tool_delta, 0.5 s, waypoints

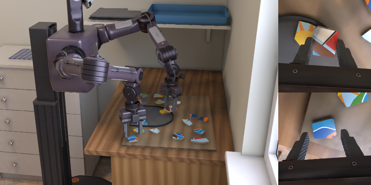R -30 833 1474, 0 100 0, 94 0 34, 58. L 159 817 1722, 0 100 0, 64 0 -77, 43. Base. Camera 883, 0 39 92, 100 0 0

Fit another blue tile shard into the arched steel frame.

R499499500 L393484507500500520488 B500500500
